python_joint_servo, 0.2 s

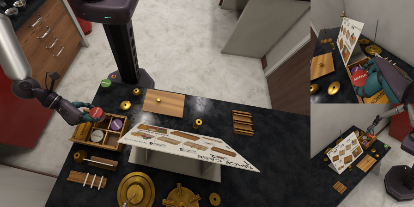R joints 41 85 57 80 -13 38 -42, 565 119 141, -40 44 -81, 73 68 1, 35, tips 15 12 124, 15 79 126, 6 44 64, -10 41 57, -21 41 52. Torso joints 794. Base. Camera 744 417 699, -44 -8 -90, -19 98 0
arm.servo_j([0.710, 1.477, 0.991, 1.403, -0.232, 0.662, -0.733])
arm.gripper.move(0.035)
arm.move_thumb(0.015, 0.012, 0.124)
arm.move_index(0.015, 0.079, 0.126)
arm.move_middle(0.006, 0.044, 0.064)
arm.move_ring(-0.010, 0.041, 0.057)
arm.move_little(-0.021, 0.041, 0.052)
torso.move(0.794)
base.move(0.000, 0.000, 0.000)

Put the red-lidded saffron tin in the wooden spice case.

arm.servo_j([0.663, 1.493, 0.996, 1.328, -0.218, 0.710, -0.755])
arm.gripper.move(0.020)
arm.move_thumb(0.016, 0.025, 0.123)
arm.move_index(0.016, 0.067, 0.124)
arm.move_middle(0.006, 0.045, 0.063)
arm.move_little(-0.021, 0.041, 0.051)
torso.move(0.792)
